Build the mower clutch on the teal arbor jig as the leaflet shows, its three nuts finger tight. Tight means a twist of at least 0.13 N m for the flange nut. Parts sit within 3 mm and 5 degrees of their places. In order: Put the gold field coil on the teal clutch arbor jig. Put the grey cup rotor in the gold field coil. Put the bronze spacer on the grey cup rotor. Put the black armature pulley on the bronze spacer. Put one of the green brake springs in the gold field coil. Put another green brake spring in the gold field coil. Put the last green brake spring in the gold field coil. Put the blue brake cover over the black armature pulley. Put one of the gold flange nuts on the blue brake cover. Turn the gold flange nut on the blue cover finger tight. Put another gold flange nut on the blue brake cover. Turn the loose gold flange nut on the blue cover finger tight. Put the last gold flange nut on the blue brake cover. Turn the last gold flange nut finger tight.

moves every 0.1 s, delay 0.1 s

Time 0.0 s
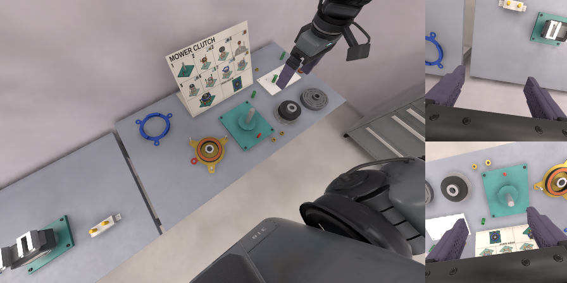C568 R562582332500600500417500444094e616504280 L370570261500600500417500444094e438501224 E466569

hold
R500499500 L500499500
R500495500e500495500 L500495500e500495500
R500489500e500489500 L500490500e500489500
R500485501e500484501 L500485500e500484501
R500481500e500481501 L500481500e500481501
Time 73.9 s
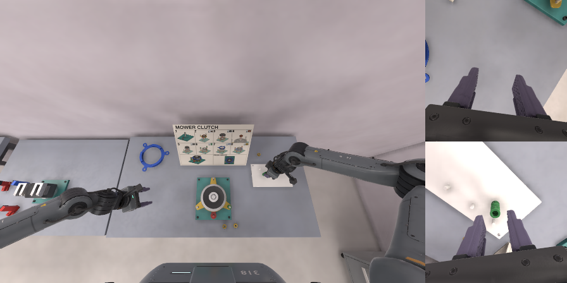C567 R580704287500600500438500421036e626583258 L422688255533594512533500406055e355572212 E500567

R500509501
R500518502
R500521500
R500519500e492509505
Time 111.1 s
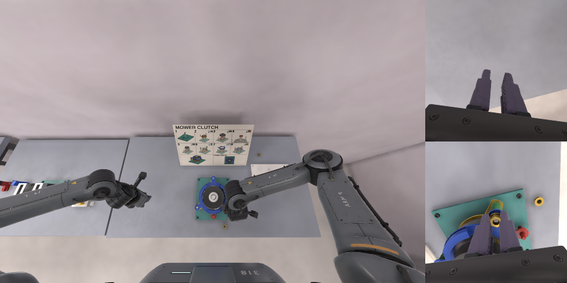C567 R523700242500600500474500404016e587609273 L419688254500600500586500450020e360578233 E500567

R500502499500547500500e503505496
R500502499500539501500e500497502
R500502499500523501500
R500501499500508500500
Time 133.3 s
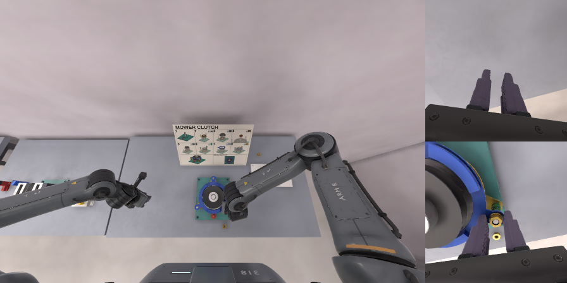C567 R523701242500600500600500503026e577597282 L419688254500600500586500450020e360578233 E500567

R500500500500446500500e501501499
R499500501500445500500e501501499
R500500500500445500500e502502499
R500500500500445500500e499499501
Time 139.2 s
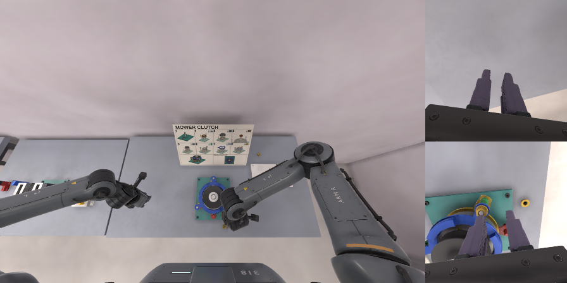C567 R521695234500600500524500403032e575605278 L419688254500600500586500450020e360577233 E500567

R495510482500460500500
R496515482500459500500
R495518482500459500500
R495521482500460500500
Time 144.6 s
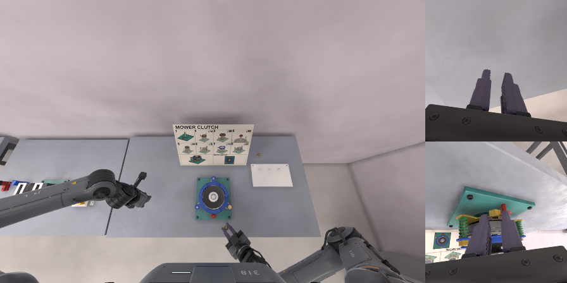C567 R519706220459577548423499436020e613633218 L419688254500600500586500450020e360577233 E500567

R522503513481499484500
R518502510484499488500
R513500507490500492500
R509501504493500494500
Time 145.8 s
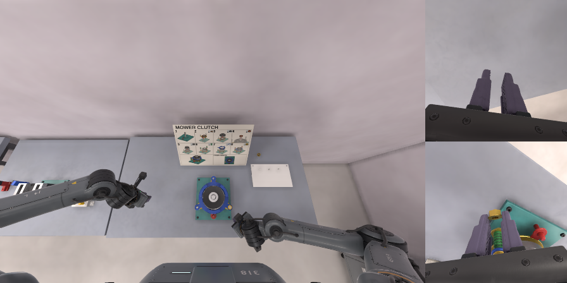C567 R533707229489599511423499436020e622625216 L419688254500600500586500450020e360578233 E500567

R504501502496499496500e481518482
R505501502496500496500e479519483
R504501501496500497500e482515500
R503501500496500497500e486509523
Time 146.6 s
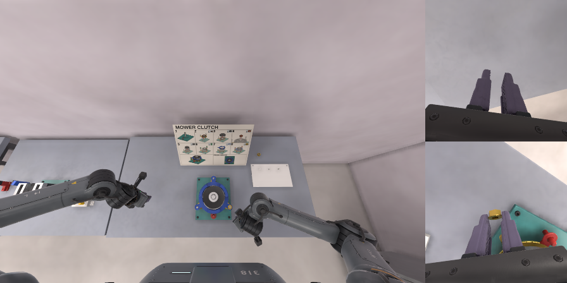C567 R535706231498600500423498436020e610631231 L419688254500600500586500450020e360578233 E500567

R520502506490500490500e485471569
R524501508485500487500e476469565
R524499511482499485500e471468560
R525498514481499483500e468468552
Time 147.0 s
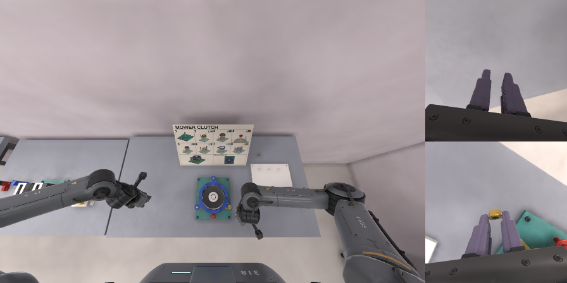C567 R543707234513598483423499436020e601618259 L419688254500600500586500450020e360578233 E500567

R524499513482500484500e468473540
R517503509487500489500e474482526
R510511505492500493500e480492515
R505519502496500497500e482498509
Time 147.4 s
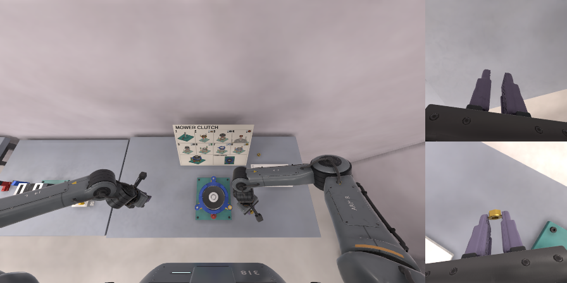C567 R552708238531587462423500436020e590610271 L419688254500600500586500450020e360578233 E500567

R502524501e484500506
R501524501e486503503
R500522500e489507499
R499517500
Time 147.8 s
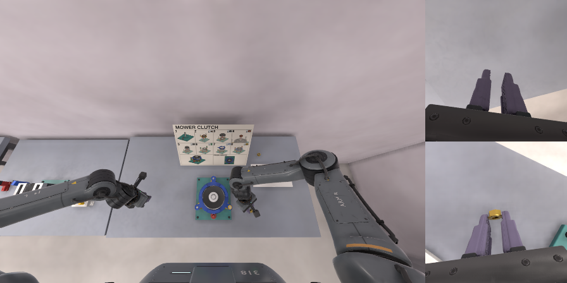C567 R552718239533586460423500436020e584612272 L419688254500600500586500450020e360578233 E500567

R500511500500500500512
hold
hold
hold
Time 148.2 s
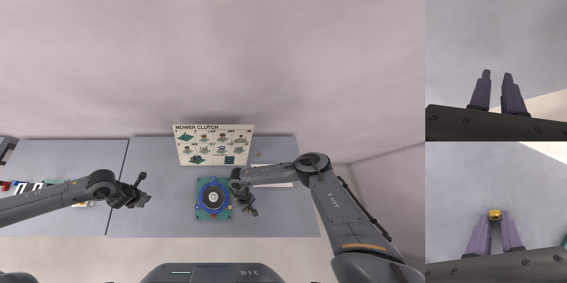C567 R552722239533586460423500436020e583613272 L419688254500600500586500450020e360578233 E500567

hold
hold
R500497500
R500488500
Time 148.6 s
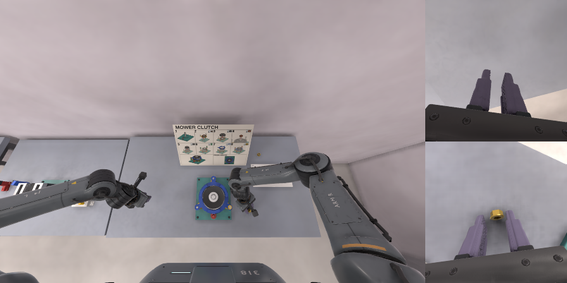C567 R552722239533586460423500436032e583613272 L419688254500600500586500450020e360578233 E500567

R500480500
R500478501e507486507
R500481500500500500500e503485508
R500489500e500491505
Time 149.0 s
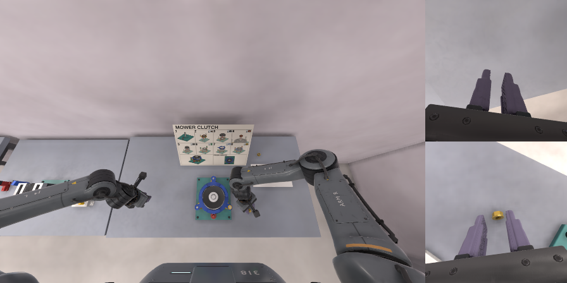C567 R552715239533586460423500436032e585609273 L419688254500600500586500450020e360578233 E500567

hold
hold
hold
R500503500510500508500
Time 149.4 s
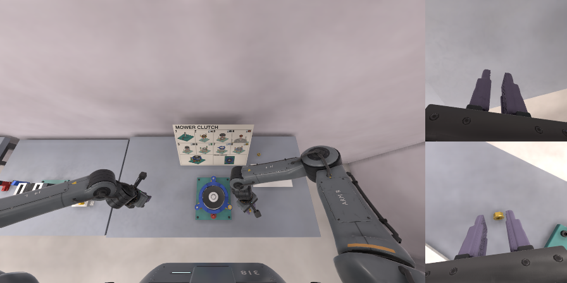C567 R552712239533586460423500436032e585607275 L419688254500600500586500450020e360578233 E500567

R500505499520499517500
R502504498524499521500
R498502499525500522500
R497500500522501519500e563494456
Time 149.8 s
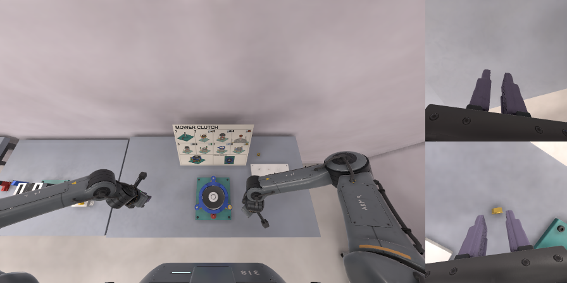C567 R552714238510599487424499435032e601604269 L419688254500600500586500450020e360578233 E500567

R499499500517501515500e555497451
R500500501515500513500e545497452
R500500501514500512500e536498454
R501499501515500512500e527501457
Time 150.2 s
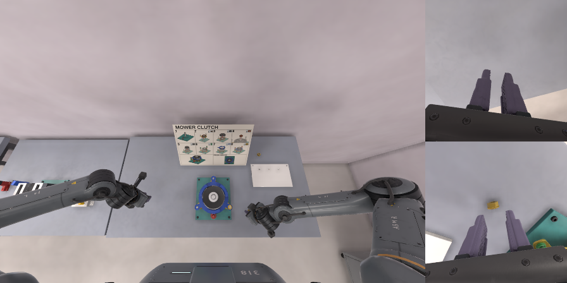C567 R551714238486598514424499435032e627602245 L419688254500600500586500450020e360577233 E500567

R500499502516500513500e520505459
R501499502517500514500e514509460
R502499501517500514500e509510465
R502501501519500515500e503514467
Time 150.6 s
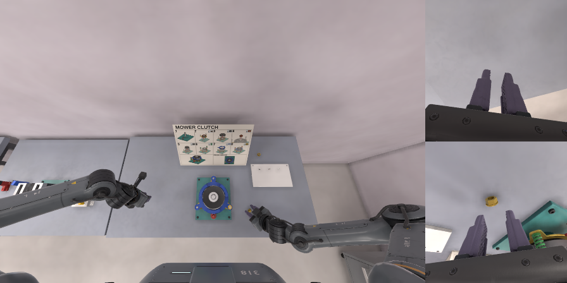C567 R551713238468588536424499435032e633605229 L419688254500600500586500450020e360577233 E500567

R502505501521500517500e498520465
R502508499516500513500e496519470
R502511499508500506500e496514480
R501513501e495511490
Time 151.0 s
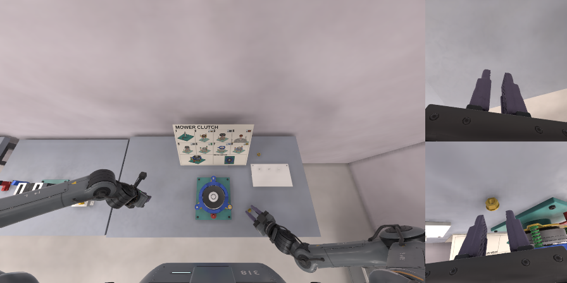C567 R552717238454571553424500434032e632612218 L419688254500600500586500450020e360577233 E500567

R500514500
R500511499
R500505500500500500468
hold
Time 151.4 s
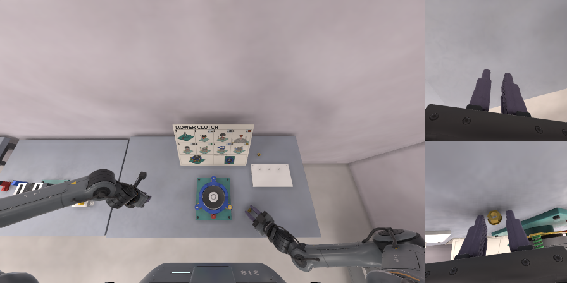C567 R552721238453571553425500434032e630615217 L419688254500600500586500450020e360577233 E500567

hold
hold
hold
hold
R500495501500500499500
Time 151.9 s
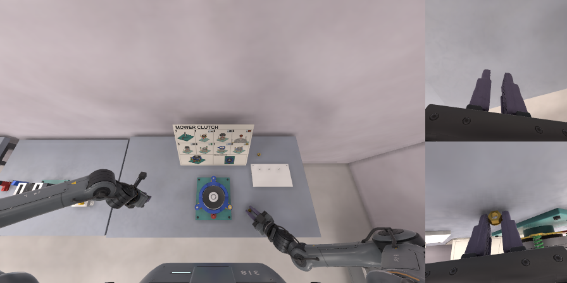C567 R552721238453571553425500434021e630615217 L419688254500600500586500450020e360577233 E500567

R499491501498500498500
R499494501490500492500
R500500500483500486500
R500502499480500483500
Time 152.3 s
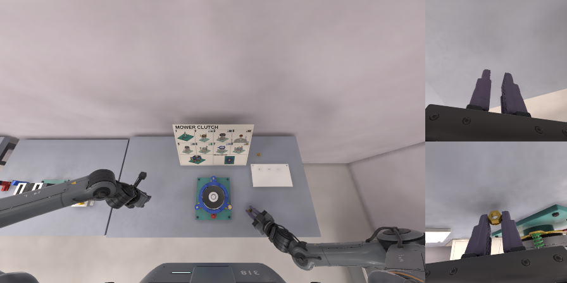C567 R551719239460579546424500435021e633611220 L419688254500600500586500450020e360577233 E500567

R500502498479500482500
R501501499481500483500e493496529
R501501500484499486500
R501501499485499487500e484506530
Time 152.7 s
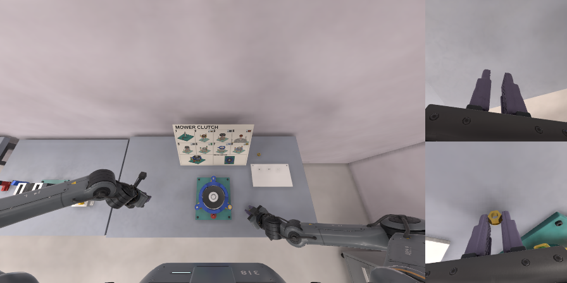C567 R551720238482596521424500435021e630609230 L419688254500600500586500450020e360578233 E500567

R501501498485500487500e476510536
R501500500485500487500e467513541
R502500500485500486500e461513543
R503500500483500484500e453514543
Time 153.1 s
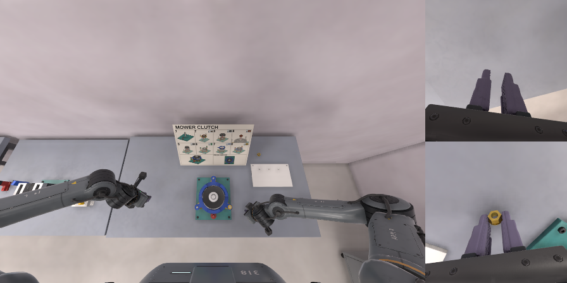C567 R551720238499600499425499434021e618614246 L419688254500600500586500450020e360578233 E500567

R502499500479500482500e442513545
R501499500479500481500e439507543
R501499500483500484500e447502534
R501502499489501489500e463500521
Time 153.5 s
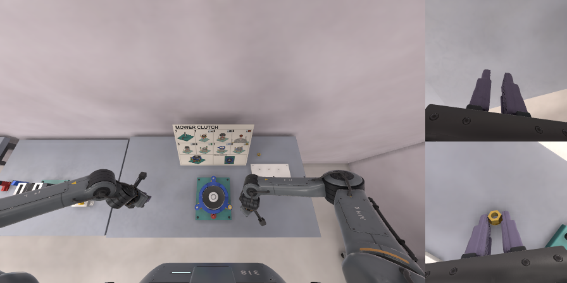C567 R552720238523593472425499434021e596617263 L419688254500600500586500450020e360578233 E500567

R501507499e479500511
R500508499499500499511e490500504
hold
hold
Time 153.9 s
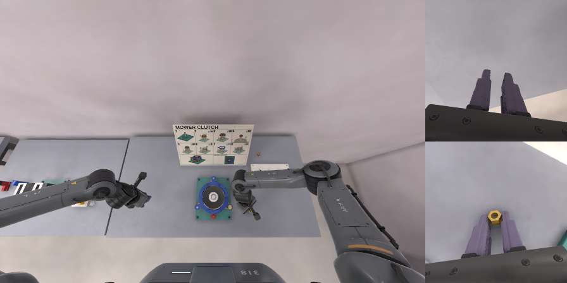C567 R552722238530589466424500434021e590617266 L419688254500600500586500450020e360578233 E500567

hold
hold
hold
R500496501
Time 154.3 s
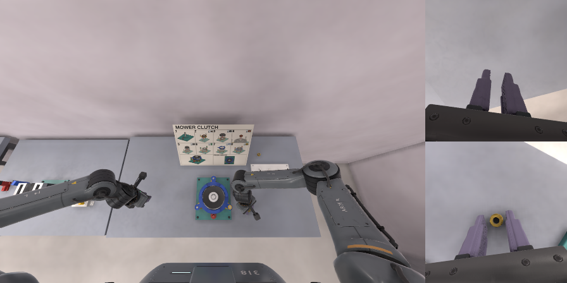C567 R552722238530589466424500435032e590617266 L419688254500600500586500450020e360578233 E500567

R500486501e500488509
R500479500e499481515
R500478500e498479516
R501482499e498484512
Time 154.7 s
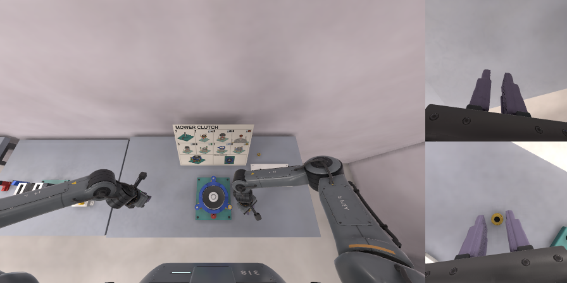C567 R552716238529589466424500435032e590610271 L419688254500600500586500450020e360578233 E500567

hold
R500498500
hold
hold
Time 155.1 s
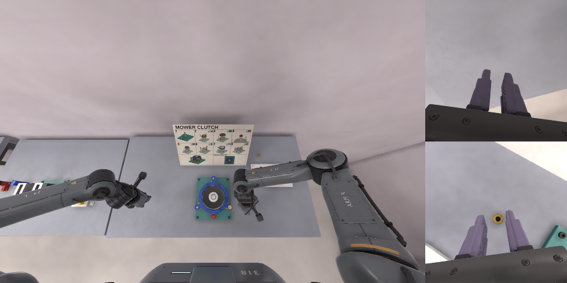C567 R552712238529589466424500435032e590608273 L419688254500600500586500450020e360577233 E500567

R501500501501484502500
R502500502503467504500
R502500503504459506500
R501500504503456507500e483495508
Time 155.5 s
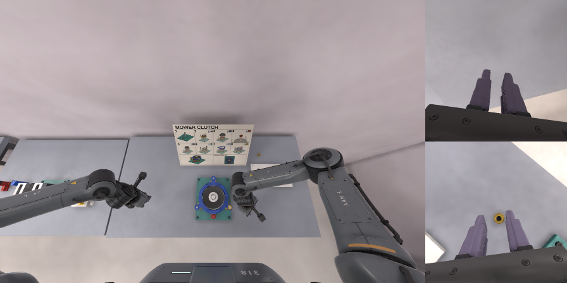C567 R553712238534591479449499414032e584608275 L419688254500600500586500450020e360577233 E500567

R501500503502455508500e486494507
R499500502501456508500
R499500501499456508500e510498498
R499500501498456508500e529501490
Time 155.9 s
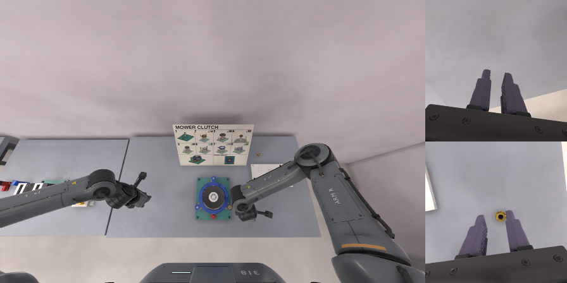C567 R553712239529596503515499401032e583606276 L419688254500600500586500450020e360577233 E500567

R500500500497456507500
R499500500496456507500
R497500500495457506500
R499499499494459505500e516479503
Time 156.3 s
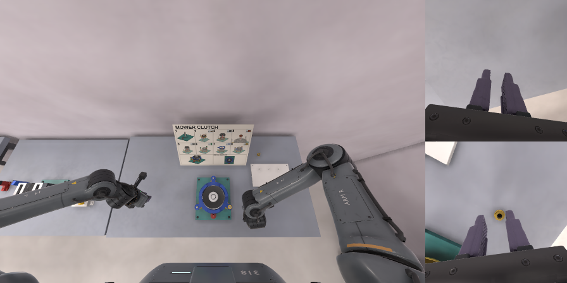C567 R552712240512598512573499432032e591600276 L419688254500600500586500450020e360578233 E500567

R499499498493459504500e525485496
R500499497492457503500e528490491
R500500497492457502500e525495489
R500500497493460501500e523500487
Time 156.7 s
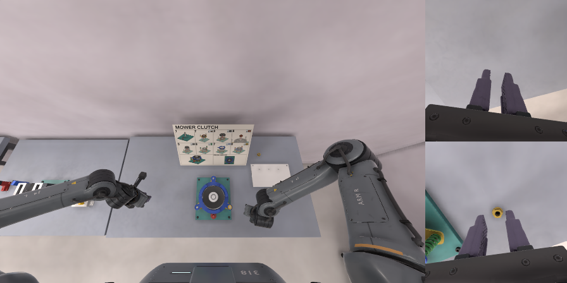C567 R552712238502600505599499489032e602595273 L419688254500600500586500450020e360578233 E500567

R500510497495472500500e520512483
R500524499498488500500e515523479
R500527499e511524479
R500521499e508519482
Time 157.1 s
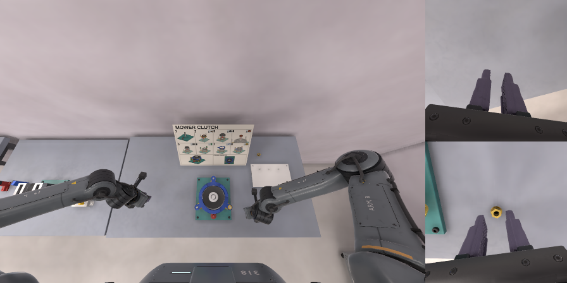C567 R552719238500600500597500523032e608603265 L419688254500600500586500450020e360577233 E500567

R501512500e505511489
R500505501500500500468e503504495
Re501501499
R500500500
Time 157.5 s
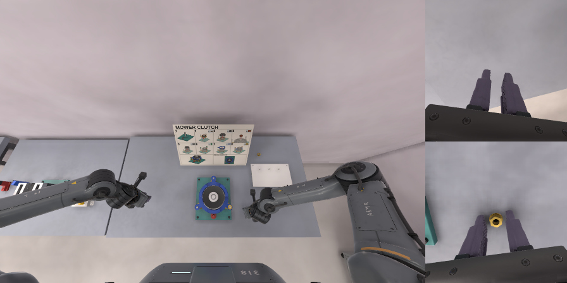C567 R552723238501600500597500523032e609606262 L419688254500600500586500450020e360578233 E500567

hold
hold
hold
hold
hold
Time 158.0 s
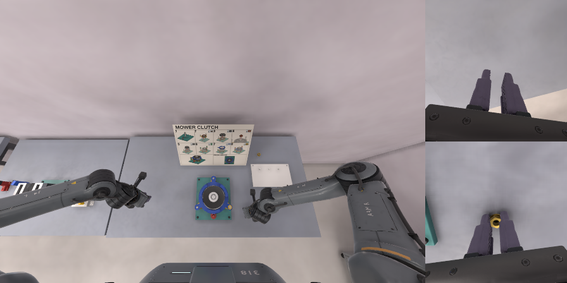C567 R552723238501600500597500523016e609606262 L419688254500600500586500450020e360577233 E500567

R494488494500498500500e505502494
R486476488500493500500e508506489
R478472480500479500500e494510498
R470473476500465500500
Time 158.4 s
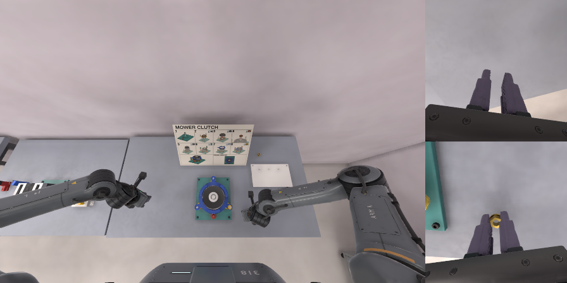C567 R547715232500600500593500537016e610608260 L419688254500600500586500450020e360577233 E500567

R465478477500459500500
R464484480500457500500
R465486483499456500500
R465487487499456499500
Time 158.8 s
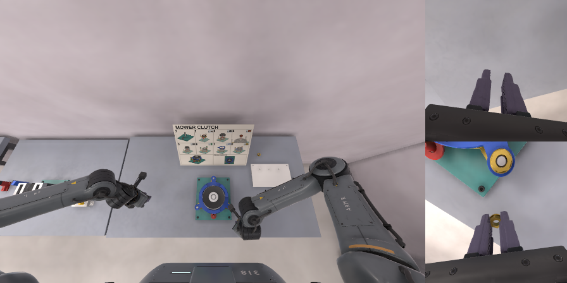C567 R531706223500600500551501586016e588613270 L419688254500600500586500450020e360577233 E500567

R465487492500457499500e436499517
R464487495500457500500e436489516
R465487499500457500500e442484513
R465487503500457500500
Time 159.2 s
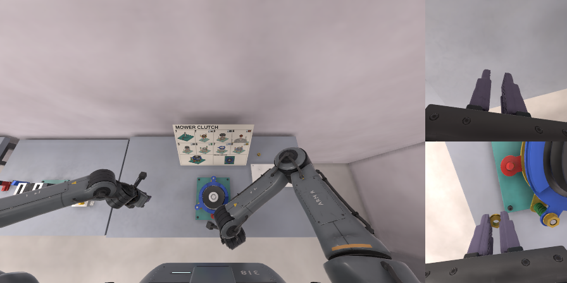C567 R516701221500600500486500599016e560610276 L419688254500600500586500450020e360578233 E500567

R465487507500457500500
R465487511499456500500
R465490516499457500500
R465493519500457500500
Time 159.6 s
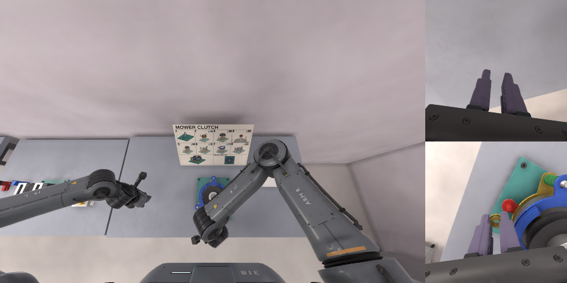C567 R500696226501600500428501570016e544601279 L419688254500600500586500450020e360578233 E500567

R465496523500456501500e482485502
R466498526499458501500e486486501
R469500528500465500500e485485501
R473502526500474500500
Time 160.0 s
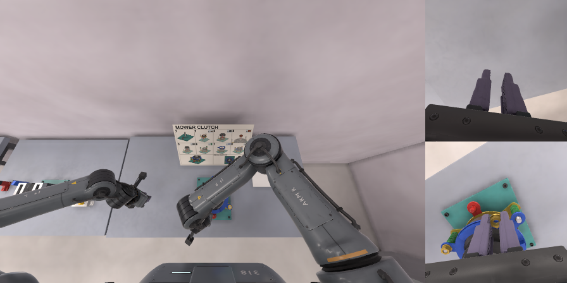C567 R485695237501600500401501516016e536594280 L419688254500600500586500450020e360578233 E500567

R483505516500485501500
R494508507
hold
R500502500
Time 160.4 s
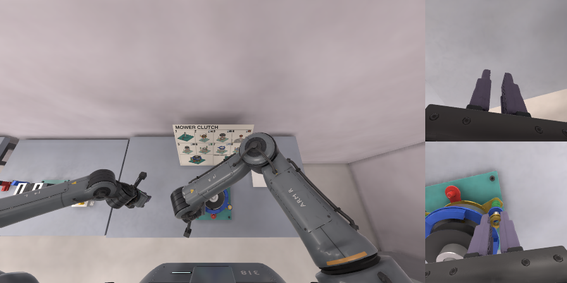C567 R481697242500600500400500502016e534593279 L419688254500600500586500450020e360578233 E500567

hold
hold
R501503499
R501505499500500499500
R500506499
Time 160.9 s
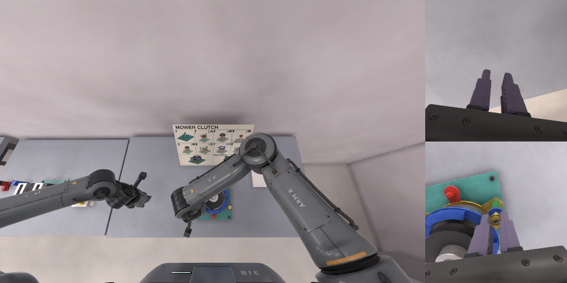C567 R481698242500600500400500502016e534594279 L419688254500600500586500450020e360578233 E500567

R499505499500503500500
R500503500500518500500
R500501500500535500500
R499500500500546500500
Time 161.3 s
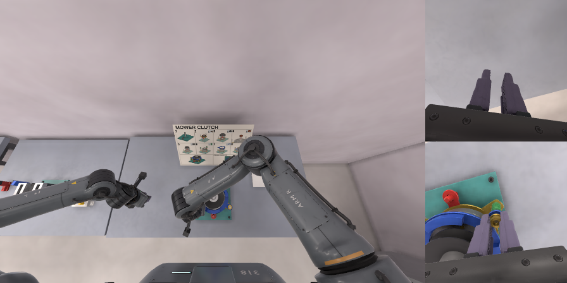C567 R481700241501600500402501521016e535598278 L419688254500600500586500450020e360578233 E500567

R499500500500550500500
R499500500500552500500
R498500500500552500500
R499500499501552500500e506512496
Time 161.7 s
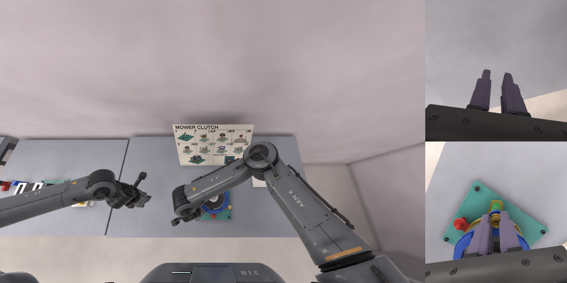C567 R481700242501600500445501583016e540605276 L419688254500600500586500450020e360578233 E500567

R500500499501552500500e503506498
R501500499500552500500e501499501
R502500500500553500500e501498501
R502500501500553500500e501498501
